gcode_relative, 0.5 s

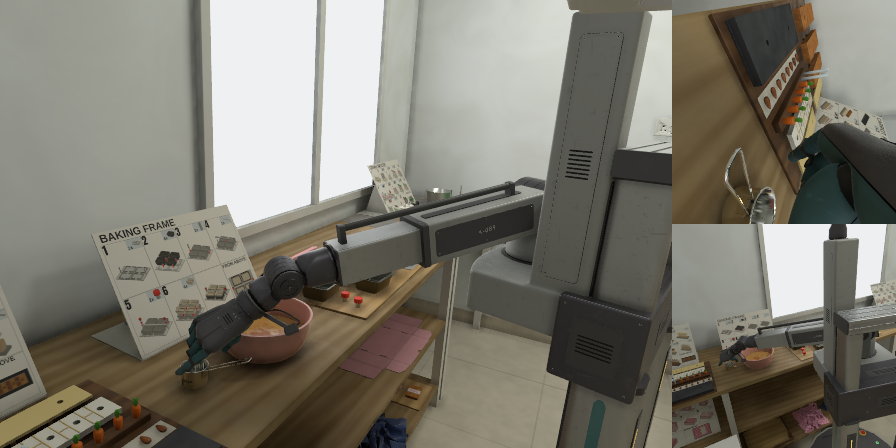R 424 693 70, 60 6 -80, -11 99 -1, 65, tips 15 -9 122, 16 103 119, 6 38 91, -9 32 79, -18 32 70. Base. Camera -307 1134 570, 65 -72 -25, -74 -68 4

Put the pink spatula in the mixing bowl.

G91 G1 X3.7 Y-6.0 Z25.5 A0.1 B0.3 C-0.7 S54.2
M100 (thumb) -0.1 8.1 0.1
M100 (index) -0.5 -8.1 2.6
M100 (middle) -0.2 -0.9 -1.7
